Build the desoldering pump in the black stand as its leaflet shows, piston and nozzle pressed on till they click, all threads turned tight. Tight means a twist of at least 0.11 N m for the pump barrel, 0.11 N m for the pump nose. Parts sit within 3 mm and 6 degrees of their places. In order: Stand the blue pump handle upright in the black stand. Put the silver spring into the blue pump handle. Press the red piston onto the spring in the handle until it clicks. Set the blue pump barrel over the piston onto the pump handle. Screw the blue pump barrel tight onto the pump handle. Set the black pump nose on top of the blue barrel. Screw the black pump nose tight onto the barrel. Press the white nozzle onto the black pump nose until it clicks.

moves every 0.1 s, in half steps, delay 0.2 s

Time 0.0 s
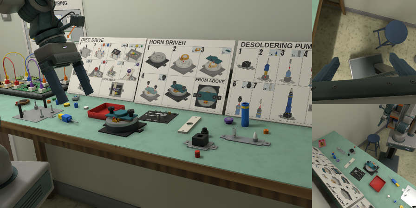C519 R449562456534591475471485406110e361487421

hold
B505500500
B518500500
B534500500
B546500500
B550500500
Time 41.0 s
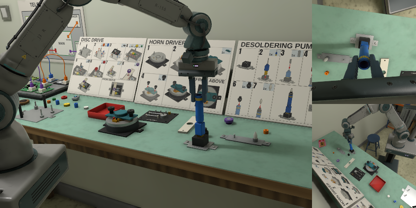C519 R527592522499600500416499554024e448501501

R501502499499618499500
R501502499499618499500
R501500499499618499500
R501500499499618499500
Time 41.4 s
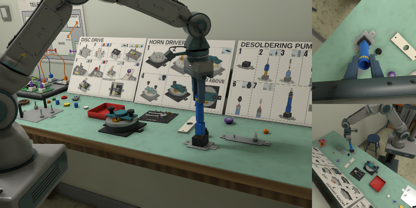C519 R526592522499600500488499599024e447501506

R503500497499618499500
R501500499499618499500
R501500499499618499500
R501500499499618499500
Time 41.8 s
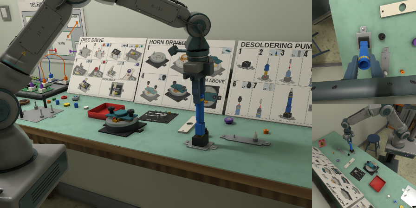C519 R527592522499600501569500573024e445503513

R501500499499618499500
R501500499499618499500
R501500499499618499500
R501500499500618497500
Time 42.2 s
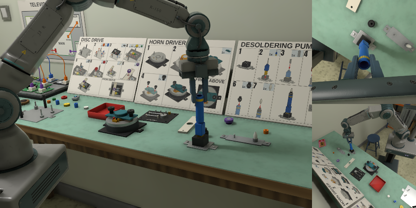C519 R527592522499600500600501493024e444505520

R501500499500618497500
R501500499497618497500
R503500500497618497500e494514528
R504500499497618497500
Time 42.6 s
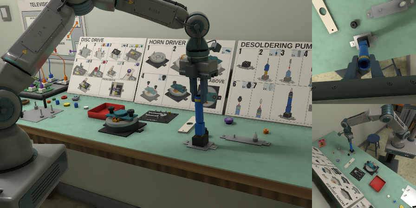C519 R526592522499600501549501413024e443508527

R503500497499592496500
R503500497497546497500
R500500497
hold
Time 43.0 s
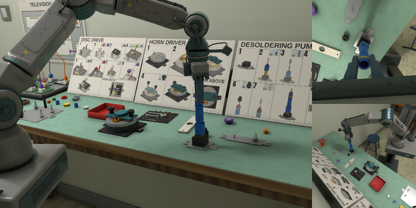C519 R527592522500600501499501400024e443511531

hold
R500500497499498499511
hold
hold
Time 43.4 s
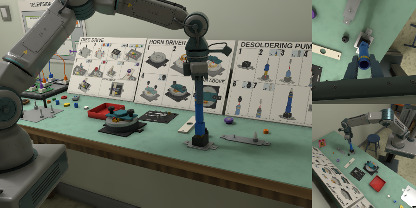C519 R527592522500600501499501400035e443511531

hold
R500502500500474500500
R500500500500428500500
R500500500499394501500
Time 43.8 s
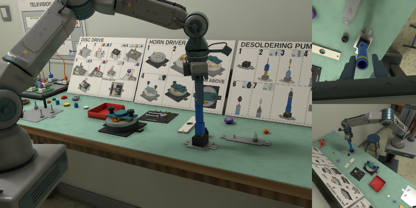C519 R527592522500600500513500401035e443510530

R499500501499382501500
R499500501500380500500
R500498500500380500500
R500498500500380500500
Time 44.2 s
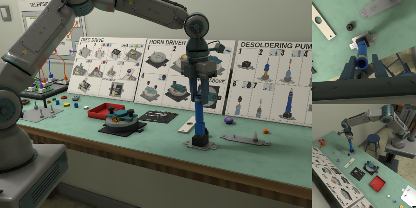C519 R527592522500600500578500437035e443507524

R500500503500380500500
R499500501501382501500
R500500500501382501500
R500500500500380500500
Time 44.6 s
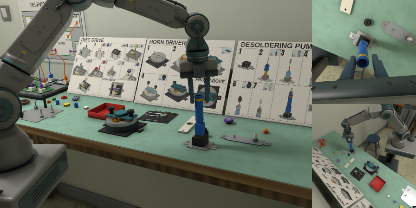C519 R527592522500600500598500521035e444504517

R500500500500380500500
R499500501500382500500
R500500500500382500500
R500500500500380500500
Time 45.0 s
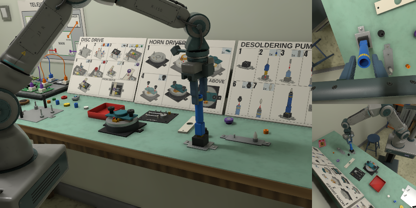C519 R527592522500600500545500589035e446502511

R500500500500380500500
R500500500500382500500
R499500501500382500500
R499498501500380500500
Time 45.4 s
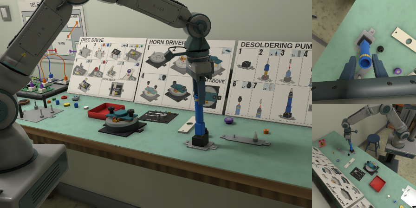C519 R527592522500600500459500591035e447501504

R500498500500380500500
R500500500500382500500
R500500500500382500500
R499500501500380500500
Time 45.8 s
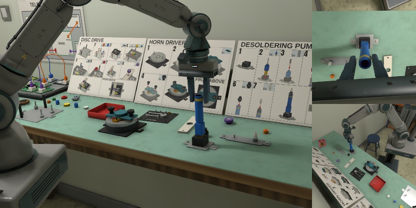C519 R527592522500600500404500526035e449501498

R499500501501380499500
R500500500501380499500
R500500500500382500500
R500500500500382500500
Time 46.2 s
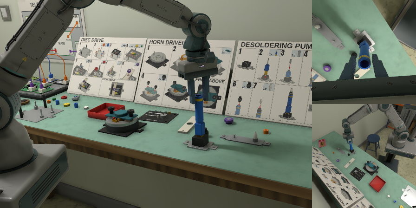C519 R527592522500600500419500441035e450502492

R499500501500380500500
R500500500501380499500
R500500500501382499500
R500500500500408500481
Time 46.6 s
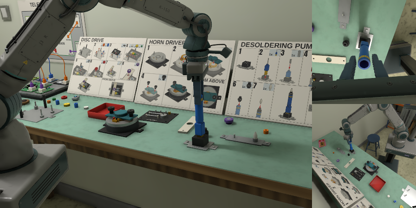C519 R527592522500600500494500400035e452503486

R500500500500454500500
hold
hold
hold
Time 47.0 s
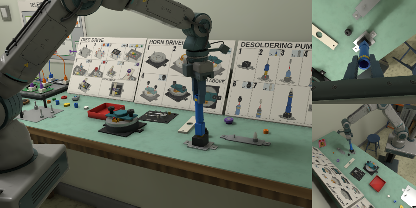C519 R527592522500600500536500407024e454504483

hold
R499500501500550500500e497496506
R500500500500598500500
R500500500500618500500
R500500500500620500500
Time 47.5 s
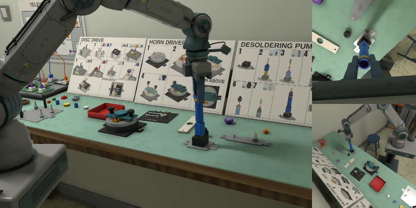C519 R527592522500600500490500400024e453503485

R500500500500620500500
R500500500500620500500
R500500500500620500500
R500500500500618500500
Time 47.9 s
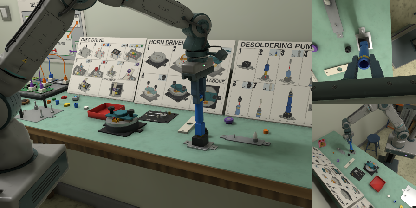C519 R527592522500600500423500436024e451502492

R501500501500618500500
R501500501500620500500
R501500499500620500500
R501500499500620500500
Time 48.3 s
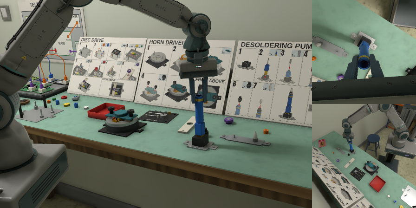C519 R527592522500600500402500520024e449501498

R501500499500620500500
R501500499500620500500
R501500499499620499500e494502523
R501500499499618499500
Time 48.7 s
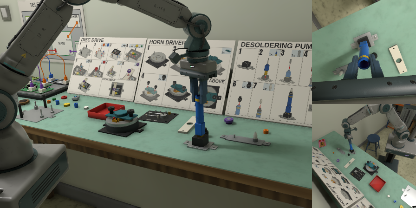C519 R527592522499600500454499589024e447501505

R501500499499618499500
R501500499499620499500
R500500500499620499500
R500500500500620500500
